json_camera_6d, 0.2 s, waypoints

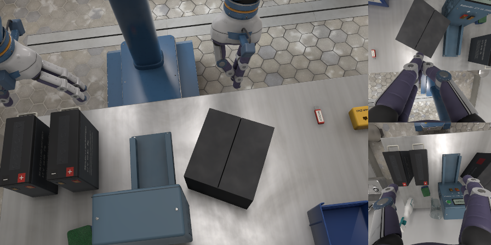R -275 -52 634, 9 41 91, 99 -12 -4, 126, tips 0 -75 146, 12 74 147, -12 74 147. L 90 -99 679, -5 65 76, -99 5 -11, 0, tips 0 -19 141, 12 -21 158, -12 -21 158. Camera 911, -8 -38 -92
{"right": {"position": [-0.275, -0.052, 0.634], "rotation": [-0.093, -0.905, 0.416, 0.992, -0.121, -0.041], "gripper": 0.126, "thumb": [0.000, -0.075, 0.146], "index": [0.012, 0.074, 0.147], "middle": [-0.012, 0.074, 0.147]}, "left": {"position": [0.090, -0.099, 0.679], "rotation": [0.112, 0.757, -0.644, -0.992, 0.051, -0.113], "gripper": 0.000, "thumb": [0.000, -0.019, 0.141], "index": [0.012, -0.021, 0.158], "middle": [-0.012, -0.021, 0.158]}}

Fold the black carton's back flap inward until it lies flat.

{"right": {"position": [-0.274, -0.051, 0.634], "rotation": [-0.094, -0.904, 0.417, 0.992, -0.121, -0.040], "gripper": 0.126, "thumb": [0.000, -0.075, 0.146], "index": [0.012, 0.074, 0.147], "middle": [-0.012, 0.074, 0.147]}, "left": {"position": [0.090, -0.098, 0.680], "rotation": [0.111, 0.760, -0.640, -0.992, 0.049, -0.115], "gripper": 0.000, "thumb": [0.000, -0.033, 0.129], "index": [0.012, -0.015, 0.156], "middle": [-0.012, -0.015, 0.156]}}
